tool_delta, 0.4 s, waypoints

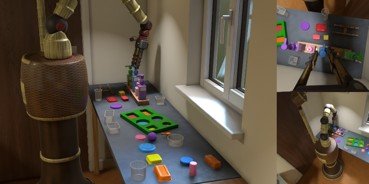R -18 631 2478, -25 96 -13, -44 1 90, 37. Camera 1633, 0 32 95, 100 0 0

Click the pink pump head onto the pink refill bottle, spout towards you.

R491563458504492482503
